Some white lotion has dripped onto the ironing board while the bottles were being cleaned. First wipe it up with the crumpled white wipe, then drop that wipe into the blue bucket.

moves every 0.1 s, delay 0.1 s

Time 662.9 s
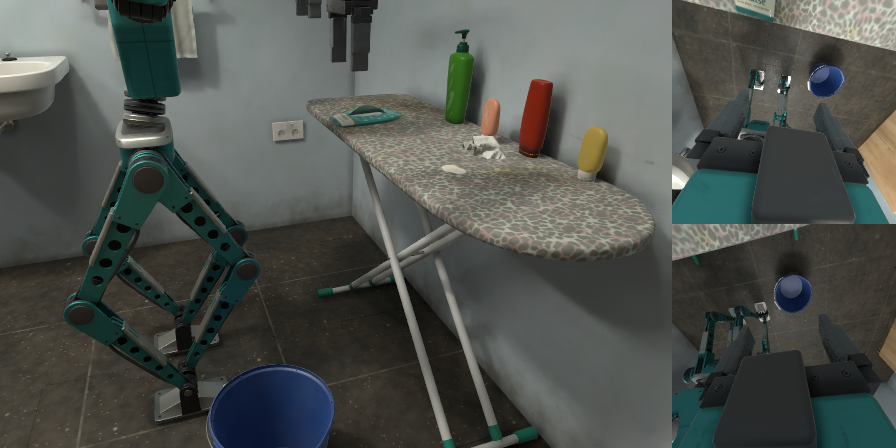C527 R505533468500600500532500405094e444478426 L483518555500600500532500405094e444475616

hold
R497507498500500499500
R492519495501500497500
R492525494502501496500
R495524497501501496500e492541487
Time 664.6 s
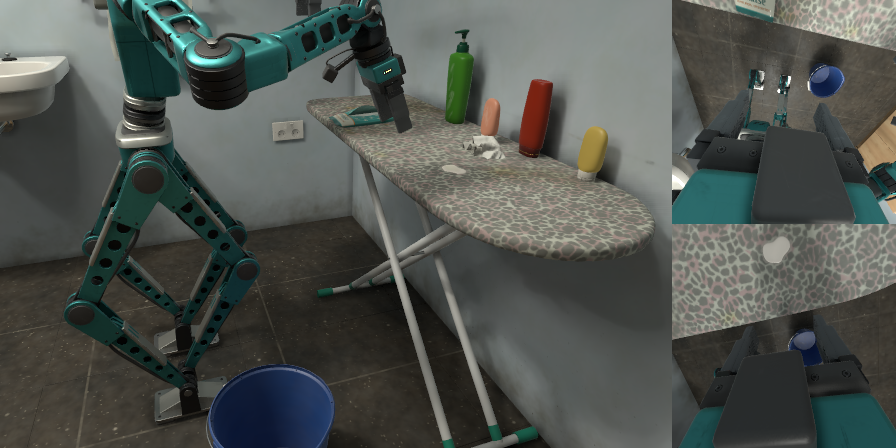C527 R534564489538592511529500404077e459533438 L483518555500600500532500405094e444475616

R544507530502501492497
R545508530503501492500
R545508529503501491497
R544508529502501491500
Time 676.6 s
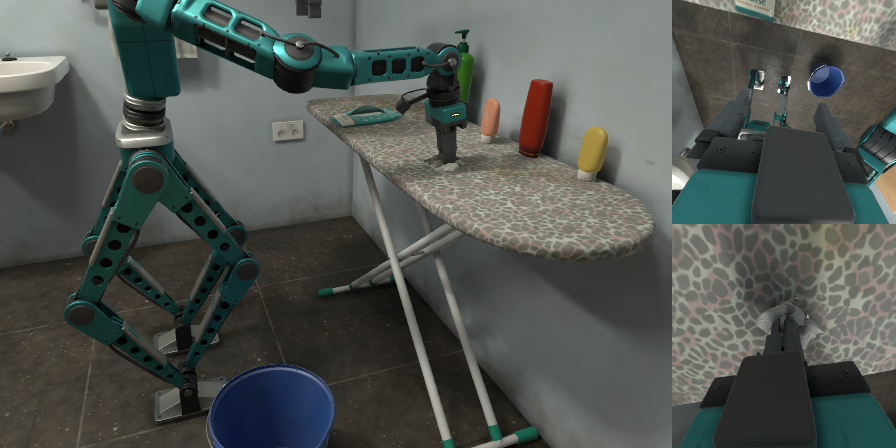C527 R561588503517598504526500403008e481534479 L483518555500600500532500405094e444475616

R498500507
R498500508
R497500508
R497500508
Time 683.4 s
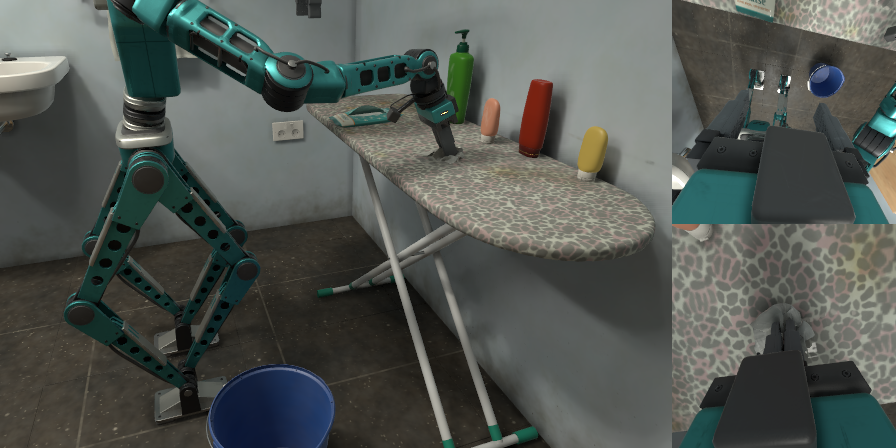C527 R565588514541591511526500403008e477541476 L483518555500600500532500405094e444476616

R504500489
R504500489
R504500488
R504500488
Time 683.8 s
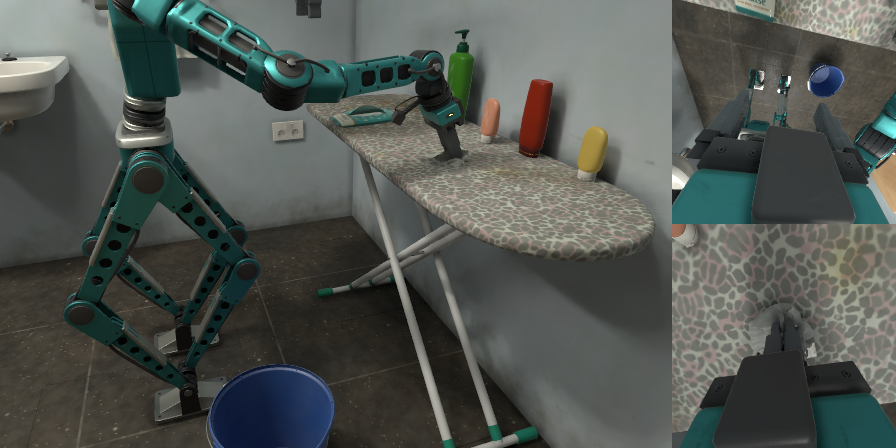C527 R567588508541591511526500403008e477540474 L483518555500600500532500405094e444476616

R504500489
R504500488
R504500488
R504500488
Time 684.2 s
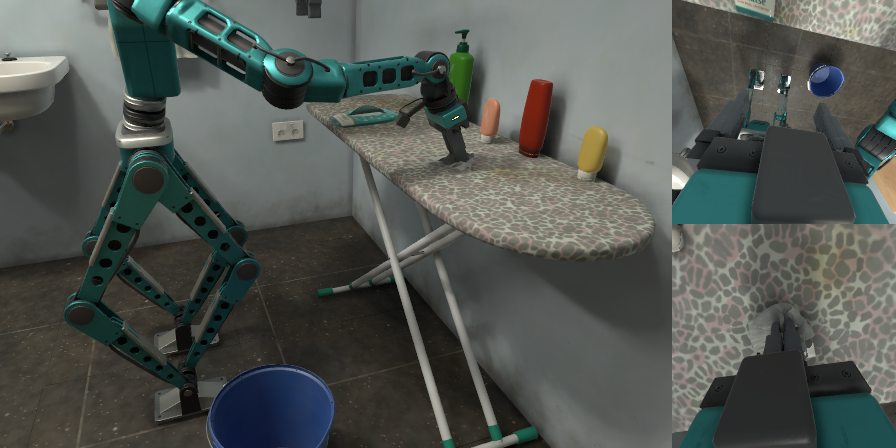C527 R569588503541591511526500403008e477539473 L483518555500600500532500405094e444476616

R504501489
R504500489
R504500489
R504500488
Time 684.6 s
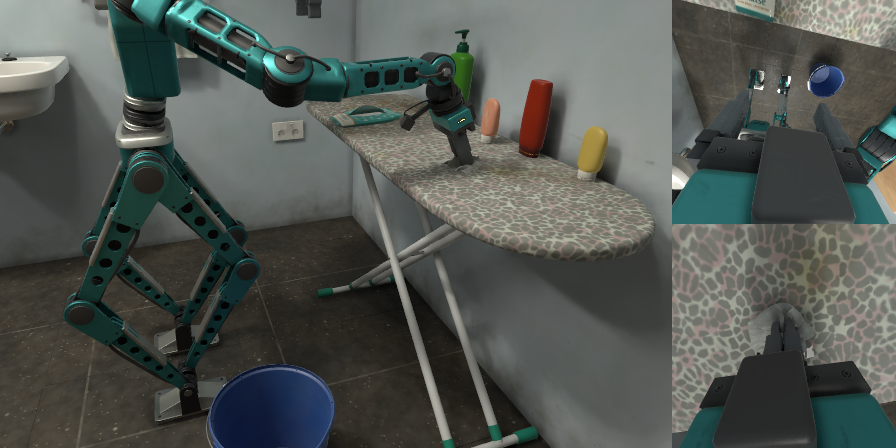C527 R571588498541591511526500403008e478538472 L483518555500600500532500405094e444476616

R502500488
R501500488
R497501489
R493500491
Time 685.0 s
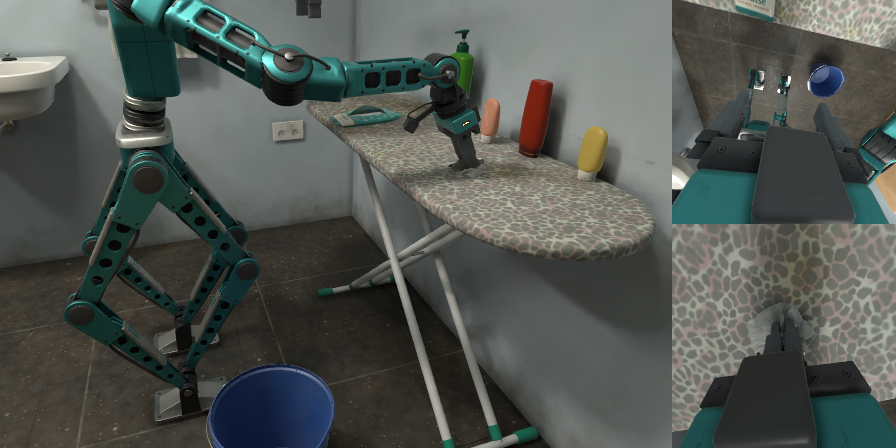C527 R571588493541591511526500403008e477537470 L483518555500600500532500405094e444476616

R490500494
R489501496
R489501498e492502485
R488500498e492502485
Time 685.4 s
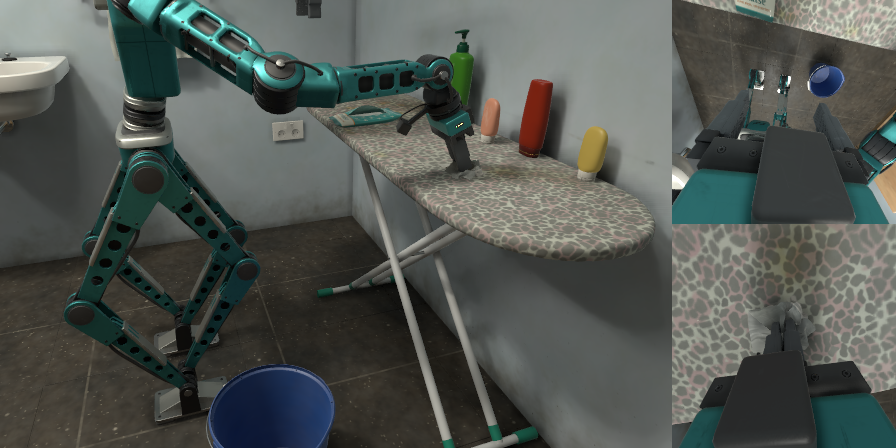C527 R566588491541591511526500403008e474539463 L483518555500600500532500405094e444476616

R487500498
R488500499
R488500500
R488500503
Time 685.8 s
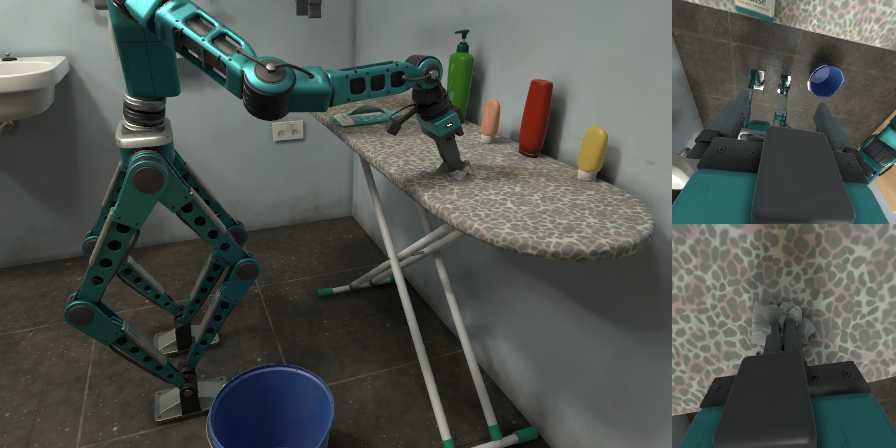C527 R561588491541591511526500403008e470541458 L483518555500600500532500405094e444476616

R490500505
R491501508
R493500510
R495500511
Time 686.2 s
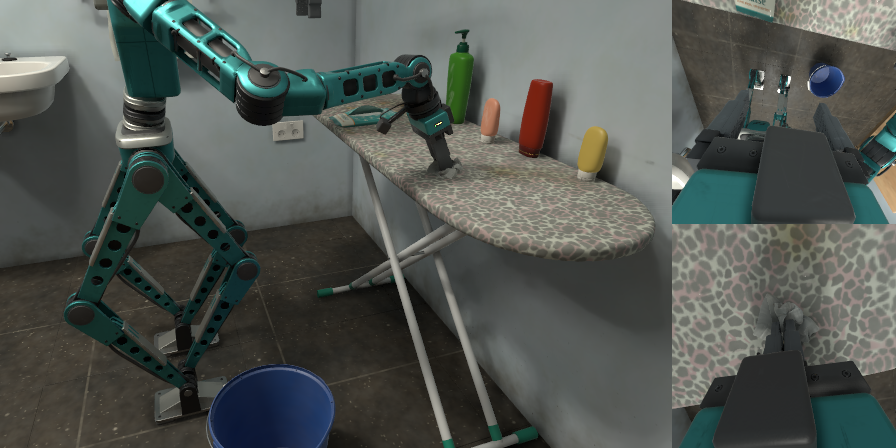C527 R557588494541591511526500403008e468542456 L483518555500600500532500405094e444476616

R496501511
R496501512
R495500512
R496500511
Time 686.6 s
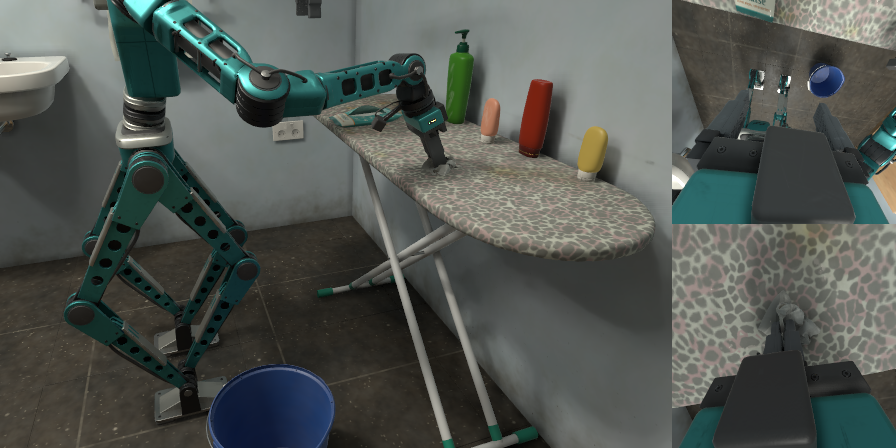C527 R555588499541591511526500403008e468543458 L483518555500600500532500405094e444475616

R496500511
R496500512
R496500512
R496500512
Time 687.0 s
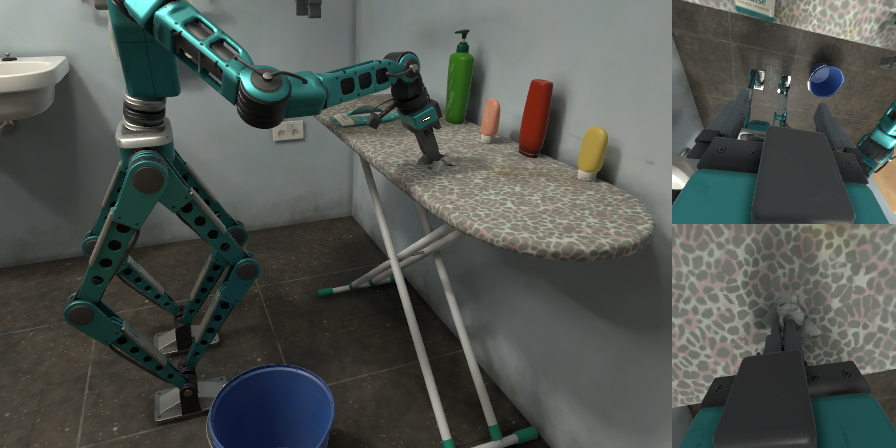C527 R553588505541591511526500403008e468544459 L483518555500600500532500405094e444475616

R496500512
R496501511
R496501511
R496500511
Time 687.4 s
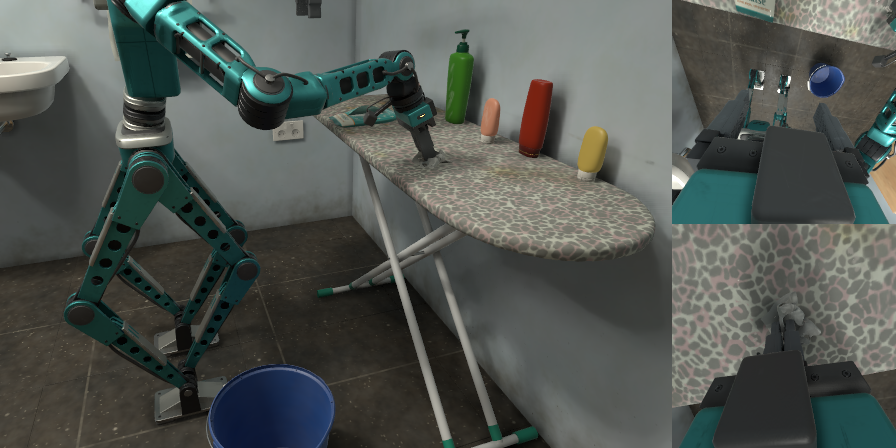C527 R551588510541591511526500403008e469545461 L483518555500600500532500405094e444475616

R496500512
R496500512
R496500511
R496500511
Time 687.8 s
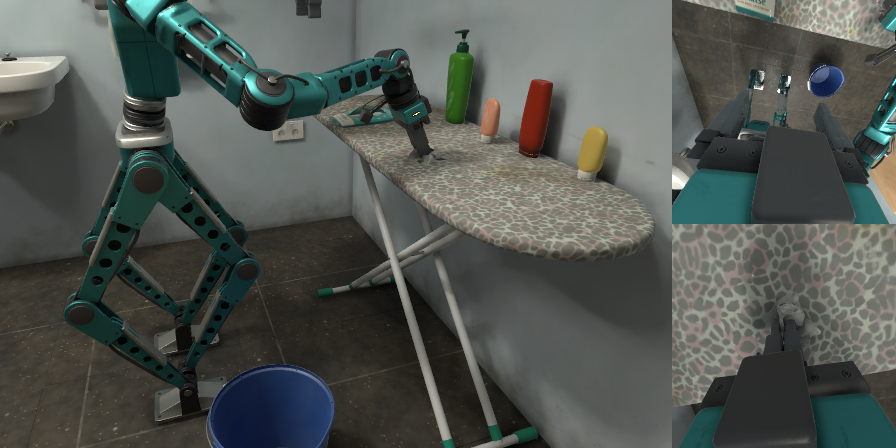C527 R550588514541591511526500403008e469546464 L483518555500600500532500405094e444476616

R496500512
R496500512
R496499511
R496497509
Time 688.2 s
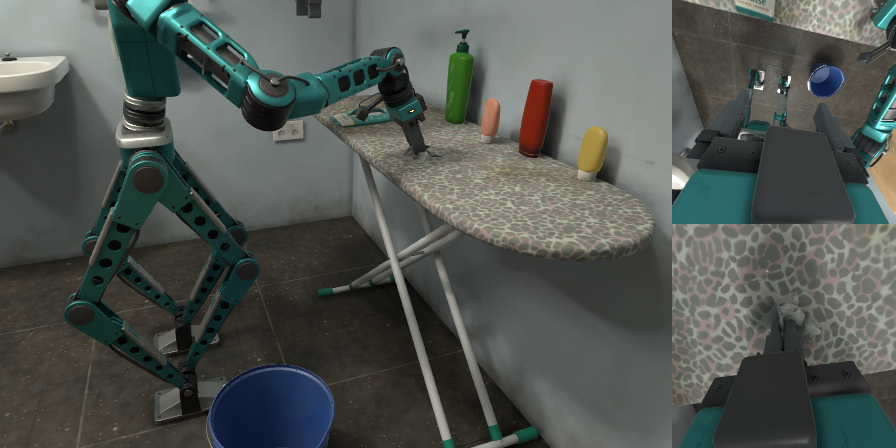C527 R548587519541591511526500403008e469547466 L483518555500600500532500405094e444476616

R498492505
R500486502
R500481500
R500479499
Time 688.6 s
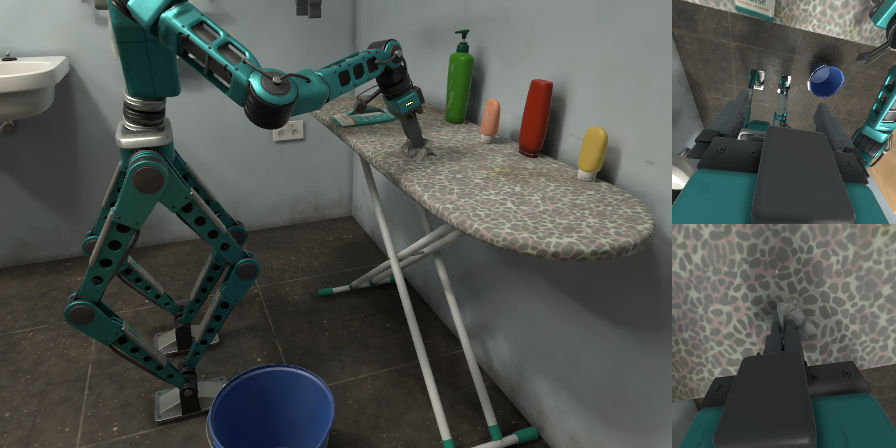C527 R547581520541591511526500403008e471546466 L483518555500600500532500405094e444476616

R500477500
R500477501
R500485500
hold
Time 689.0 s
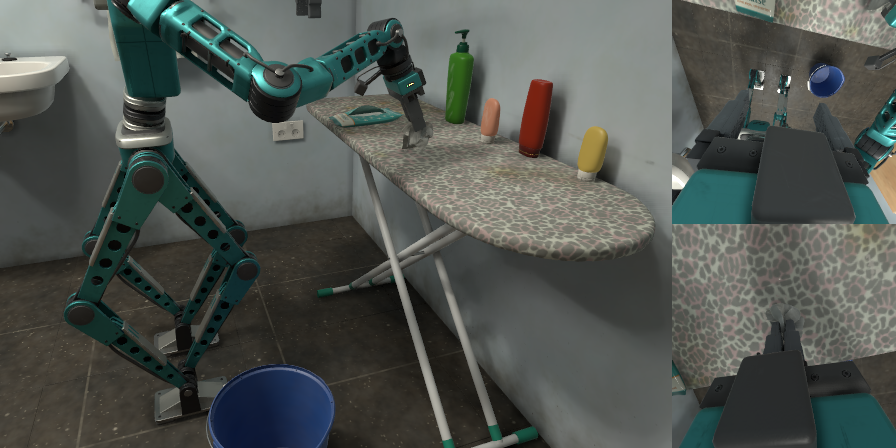C527 R547573520541591511526500403008e472543466 L483518555500600500532500405094e444476616

hold
R501500500
hold
hold
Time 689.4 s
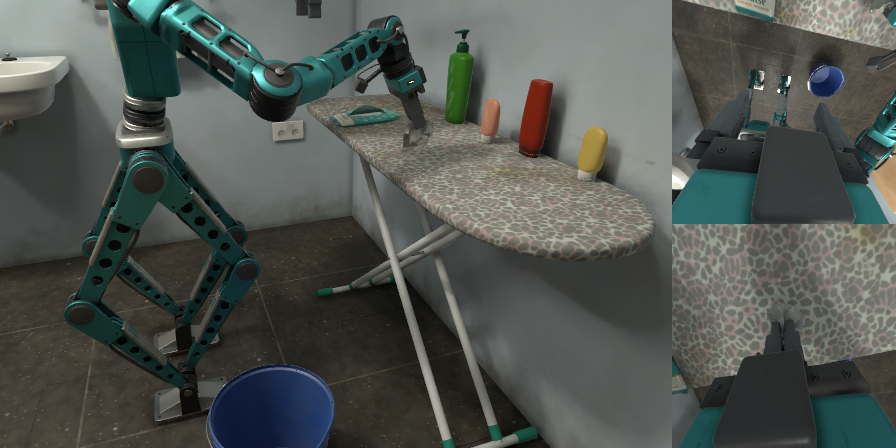C527 R547573520541591511526500403008e473543466 L483518555500600500532500405094e444476616

hold
hold
hold
hold
